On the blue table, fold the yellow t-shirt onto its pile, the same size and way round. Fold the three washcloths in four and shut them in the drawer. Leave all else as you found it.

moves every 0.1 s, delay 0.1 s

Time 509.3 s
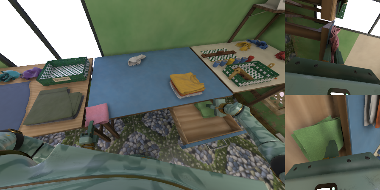C555 R627659343491579560488439578000e614589244 L424641305486505599500400505010e384586265 E509554

R498471479491500499520 L504479500499503499500e492487507
R497470480489500499500 L504479500499504500500
R496470480489500499512 L505479500499503500500
R493470481489500499500 L506480500499503500500
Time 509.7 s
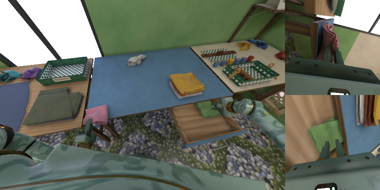C555 R626646334493586550488449585020e624579236 L426632305489507599499400507010e380580268 E509554

R491470481489500499507 L507480501499504500500
R488471481490501499500 L508481502499504499500
R485472482490502499500 L510481503499504499500
R483473483490502499500e505488503 L511481503500504500500
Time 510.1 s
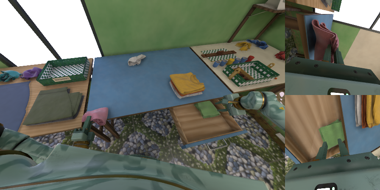C555 R622633326496593537488463592035e630569234 L429623305494509599500400509010e377574269 E509554

R483475485490502499508 L510483503500504500500
R486481489492502500500 L508488502500503500500e500494507
R491487493495501500500 L505493501500502500500
R495494497 L503496501
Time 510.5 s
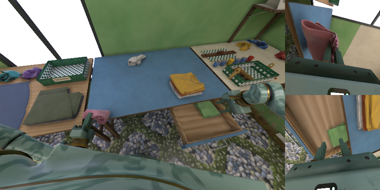C555 R615623319498597524491476597043e632565235 L433616306500510600500400510010e377571272 E509554

R498498499
hold
hold
hold
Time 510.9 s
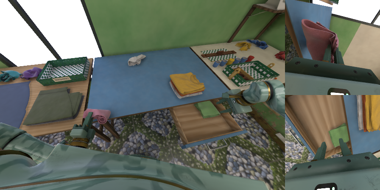C555 R614622319498597522491477597043e632564236 L434615307500509600500400509010e377571272 E509554

hold
hold
hold
hold
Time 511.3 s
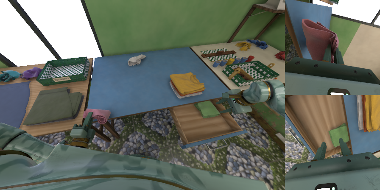C555 R614622319498597522491478597043e632564236 L434615307500509600500400509010e377571272 E509554

B500500498
B501500490
B502500478
L500500500499500500500 B502499465
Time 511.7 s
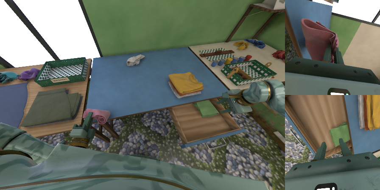C555 R614621319498597522491478597043e632564237 L434616307500509600500400509010e376571271 E509554

B503499453
B504499443
B505499435
B505499429
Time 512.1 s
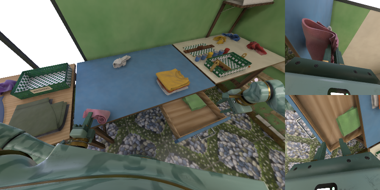C555 R614621319498597522491478597043e631564239 L434616307500510600500400510010e375570269 E509554

B505498426
B505498426
B505499429
B505499434
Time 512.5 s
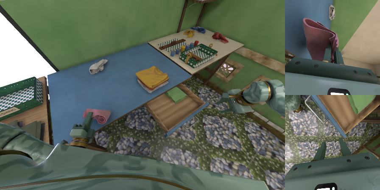C555 R614622319498597522491477597043e631564239 L434616307500510600500400510010e375570269 E509554

B504499440
B503499449
B503499461
B502499474
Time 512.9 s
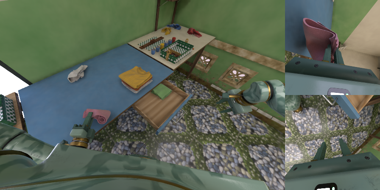C555 R614622319498597523491477597043e631564238 L434616307500510599500401510010e375570270 E509554

B501500487
hold
hold
hold
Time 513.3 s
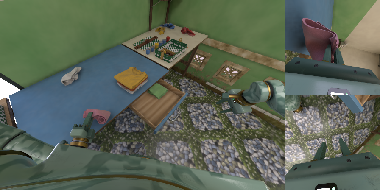C555 R614621319498597522491477597043e632564236 L434616307500510599500401510010e377570272 E509554

hold
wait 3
L509500502500503500500
L519500506500506499500
L529500510499509499500e508504511
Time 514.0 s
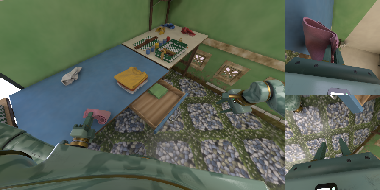C555 R614622319498597522491477597043e632564236 L435616307502510599500400510010e377571273 E509554

L537500513499512499500
L540501514499513500500
L540502514499512500500
L540502515498511501500
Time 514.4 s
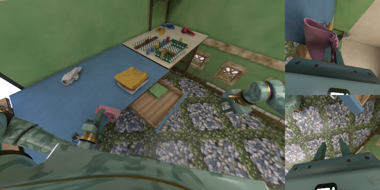C555 R614622319498597522491477597043e632564236 L450616312517510598501401510010e382573280 E509554

L539502515497511502500e520499527
L538501515495511502500e520494528
L538502516494510503500e520493526
L538503516494510503500e521492525
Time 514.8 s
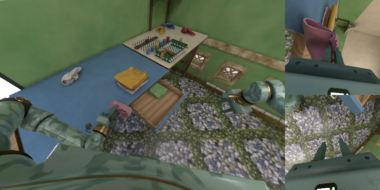C555 R614622319498597522491478597043e632564236 L467617319533514593505401514010e391573290 E509554

L538504515494510503500
L538504515493510504500e518493518
L537504516493510504500e517492517
L536505516493510503500e521489520
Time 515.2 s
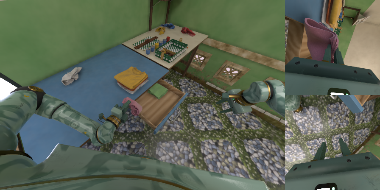C555 R614622319498597522491478597043e632564236 L484618326545524586512403521010e400571300 E509554

L536506517493510503500e524486521
L535506518494509504500e526485520
L534506519494508504500e527485519
L532508521493507505500e529484518
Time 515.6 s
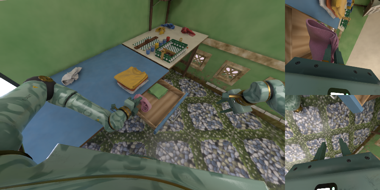C555 R614622319498597522491478597043e632564236 L501621334556533576520406526010e410566308 E509554

L530510522493505506500e530484516
L529512522491504507500e533482515
L528514521489504509500e536479515
L526515521488503511500e539477513
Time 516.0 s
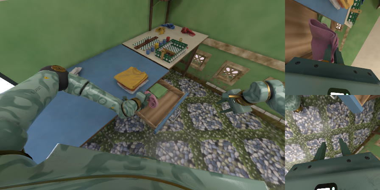C555 R614622319498597522491478597043e632564236 L515626343559545567529411534010e424560316 E509554

L524514521488503511500e539479510
L517511516490502509500e530486505
L510506509493501506500e519492502
L504501503
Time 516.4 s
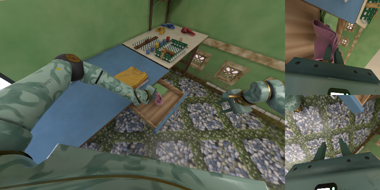C555 R613622319498597522491478597043e632564236 L525632352554563556543422546010e439553319 E509554

hold
L500500500
L500500500499500501500
hold
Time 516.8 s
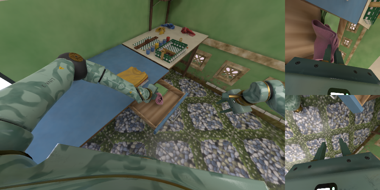C555 R614622319498597522491478597043e632564236 L526633353552565555545424547010e441552319 E509554

hold
hold
hold
hold
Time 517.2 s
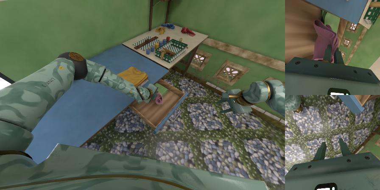C555 R614622319498597522491478597043e632564236 L526633353552566554545425548010e441551320 E509554

hold
hold
hold
hold
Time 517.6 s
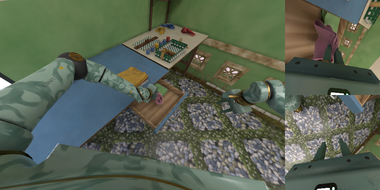C555 R614622319498597522491478597043e632564236 L526633353552566554545425548010e441552320 E509554

hold
L501502501498500503500
L502505503495500505500e511496501
L503509504492499507500e514495500
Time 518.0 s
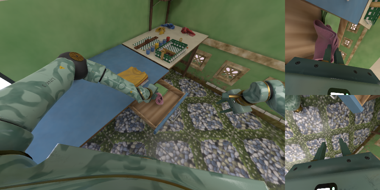C555 R614622319498597522491478597043e632564236 L527634353551567554546426548010e442551320 E509554

L504512503491500508500e521493500
L503514503491500509500e523494499
L501516501492500508500e519500498
L496515495e504508498
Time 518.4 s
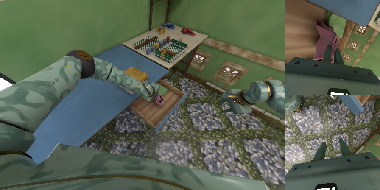C555 R614622319498597522491478597043e632564236 L528639355543578545554438557010e450550319 E509554

L491513489498500502500e489516498
L488511487e481518498
L487510487e482515498
L487511486e486510498
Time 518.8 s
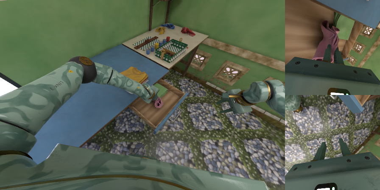C555 R614621319498597522491478597043e632564236 L525645352540582542556442559010e447555318 E509554

L488512486499500501500e491507498
L488513487497500503500e495505498
L488514487496500504500e498503499
L488515487494500505500e499504499
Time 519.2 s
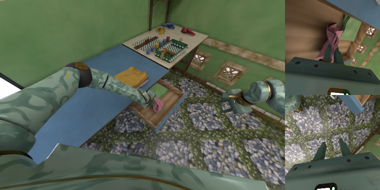C555 R614622319498597522491477597043e632564236 L520650346539583541557444560010e442560317 E509554

L488515487493500506500e499505498
L488514488492500508500
L488514488491500509500e507500500
L489514488491500509500e504505498
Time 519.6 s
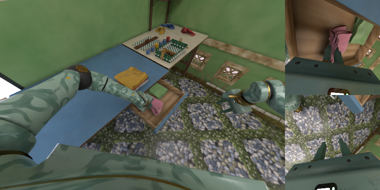C555 R614622319498597522491477597043e632564236 L515657341531589533561454564010e442562317 E509554

L490515488491500508500e503509497
L492511490493500506500e501508497
L495507493496500504500e499507497
L497503496e499503498
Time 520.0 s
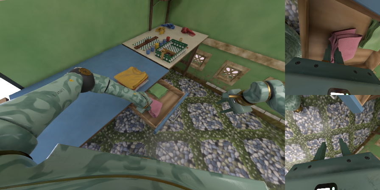C555 R614621319498597522491478597043e632564236 L511663336522595522565469569010e443565316 E509554

Le500500499
hold
hold
hold
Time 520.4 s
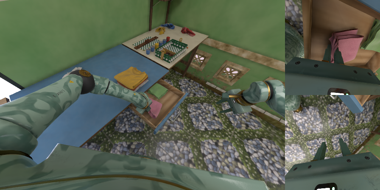C555 R614622319498597522491477597043e632564236 L510664335520596521566470569010e443566315 E509554

L499500499504500497500
L498500498508500492500
L497500497510500490500
L498499497511500490500
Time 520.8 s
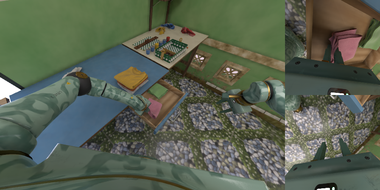C555 R614622319498597522491478597043e632564236 L509664335527592529563460567010e439568314 E509554

L498498497511500490500
L498498498510500490514
L500497500507500494508
L502497502503500497510
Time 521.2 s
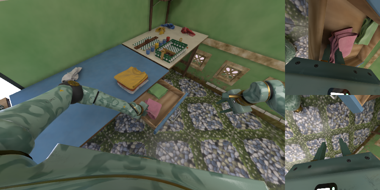C555 R614622319498597522491478597043e632564236 L509663334539582541557443560024e429575310 E509554

L502497502
L501495501
L498492498
L496489496
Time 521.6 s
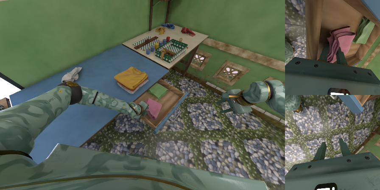C555 R614622319498597522491478597043e632564236 L509661335540581542556442559024e428576309 E509554

L494487494
L493485493500500500504
L492482491
L491479490500500500506e487488503
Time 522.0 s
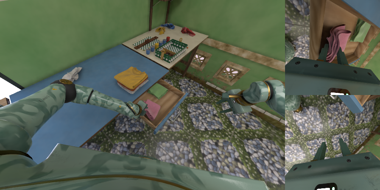C555 R614622319498597522491478597043e632564236 L506655332540581542556442559029e423573310 E509554

L490475488e485485504
L489472488
L493482492
L498494497
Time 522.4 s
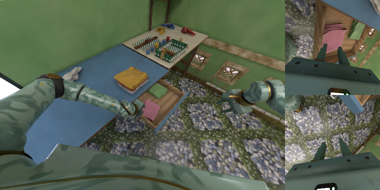C555 R614621319498597522491478597043e632564236 L502644327541581542556441559034e416567311 E509554

hold
hold
hold
L502496501497500503500
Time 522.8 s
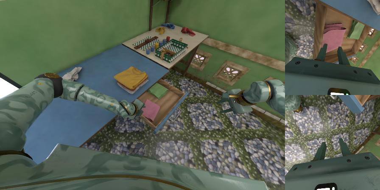C555 R614621319498597522491478597043e632564236 L502644327540581542556442559034e415566311 E509554

L505492501494500506506
L509487502491500508500
L510484503489500510508
L511482503488500512500
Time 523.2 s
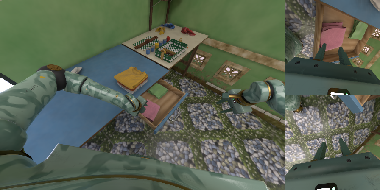C555 R614621319498597522491478597043e632564236 L504640328532588534561453564044e421560315 E509554

L512481502488500512500
L512481502487500512500
L512482502488500511506
L509486501491500508500
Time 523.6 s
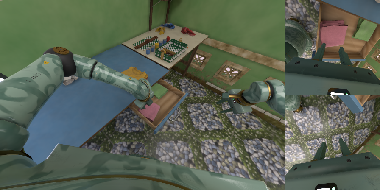C555 R614621319498597522491478597043e632564236 L509632329515597516567478571050e434548320 E509554

L505491500494500505500
L502496500497500503500
hold
hold
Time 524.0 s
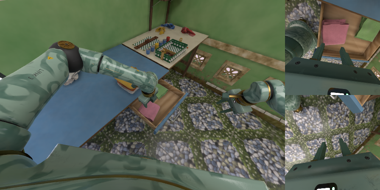C555 R614621319498597522491478597043e632564236 L512629329508599509569488572050e441544321 E509554

L493493499500499500500
L485485497
L476478496500499501500
L470473495501499502497
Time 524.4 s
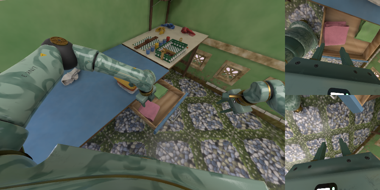C555 R614621319498597522491478597043e632564236 L507625328508599509568488572050e438541321 E509554

L466472495501498502500
L463475494500498503500
L460482494500498503500
L457488495500498503500
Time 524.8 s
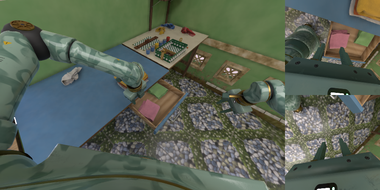C555 R614621319498597522491477597043e632564236 L492613326505599511566489574047e424531319 E509554

L455493495500497503500e465489487
L455496494500497503500
L455497494501497503500
L454498495501497503500
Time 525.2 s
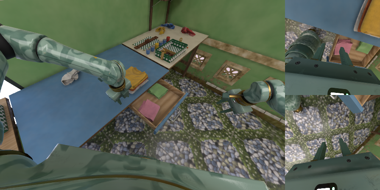C555 R614621319498597522491477597043e632564236 L473610324501599512564490576047e408527313 E509554

L454499495501497503500
L454499496501497502500
L454499496501497502500
L455499496501496503500e463510466
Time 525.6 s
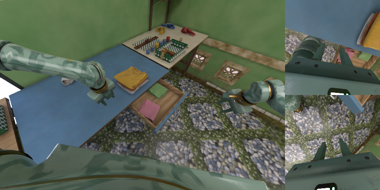C555 R614621319498597522491477597043e632564235 L453610322498599514560490579047e391527303 E509554

L455499496501496503500e466514463
L454499496501496503500e468511460
L454499496502496503500
L455500497502497502500
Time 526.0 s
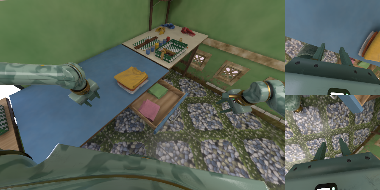C555 R614622319498597522491477597043e632564236 L433610321494599516556490582047e375532286 E509554

L455500497502497502500
L455499497502496502500
L455499498502496503500
L455500498502496503500
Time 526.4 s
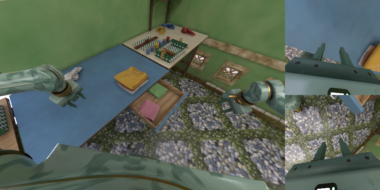C555 R614622319498597522491477597043e632564236 L413609320491598518552489585047e366537267 E509554

L455500497502495502500
L457499498502496502495
L468500498501497502500
L480500499501498501500
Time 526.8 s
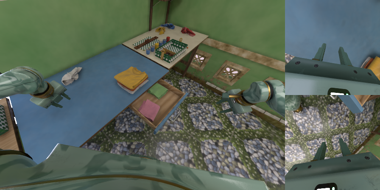C555 R614622319498597522491477597043e632564236 L394609320487597520547488587042e363541251 E509554

L490500500
hold
hold
hold
hold
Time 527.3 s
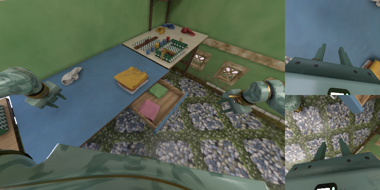C555 R614622319498597522491478597043e632564236 L391609320486597521546488588042e362541247 E509554

hold
L501499500
hold
L501500500
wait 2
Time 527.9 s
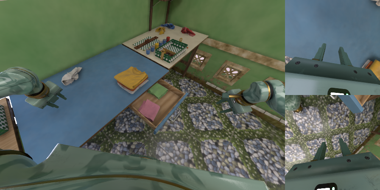C555 R614622319498597522491478597043e632564236 L391609320486597521546488588042e362541247 E509554

hold
B502502499
B506505498
B511509497
B515512496
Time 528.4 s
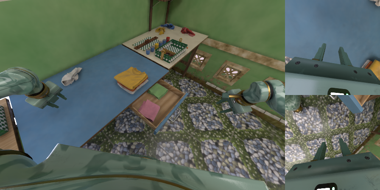C555 R613622319498597523491477597043e632564236 L391609320486597521546488588042e362541248 E509554

B518515495
B522519495
B525521494
B528523493
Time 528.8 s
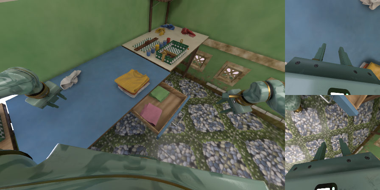C555 R613622319498597523491477597043e632564236 L391609320486597521546488588042e362541248 E509554

B530525492
B531526492
B531526492
B531526492
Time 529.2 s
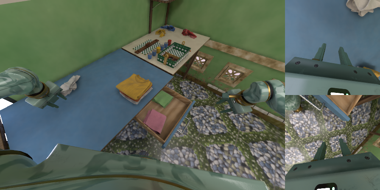C555 R614622319498597522491477597043e632564236 L391609320486597521546488588042e362541247 E509554

B530525492
B529524493
B528523493
B525521494
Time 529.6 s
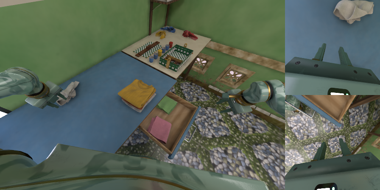C555 R614622319498597522491478597043e632564236 L391609320486597521546488588042e362541247 E509554

B521518495
B518515495
B514512496
B510508498
